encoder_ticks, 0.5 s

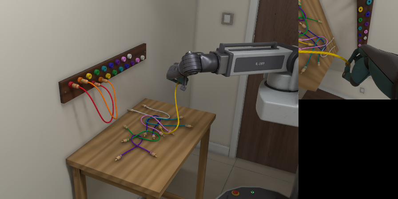R joints -47 94 18 -58 -101 34, 479 212 270, -11 -71 -69, 98 -18 3, 0, tips 18 35 105, 19 59 104, 7 33 70, -8 28 64, -17 31 57. Torso joints 703. Base. Camera 84 1475 784, 36 -84 -42, -92 -40 1
1515,3115,18,1390,903,2432,0,18,35,105,19,59,104,7,33,70,-8,28,64,-17,31,57,703,0,0,2048

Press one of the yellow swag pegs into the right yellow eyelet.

1559,3274,17,1413,1047,2157,0,20,51,94,22,44,94,7,33,70,-9,28,63,-16,31,58,703,0,0,2048
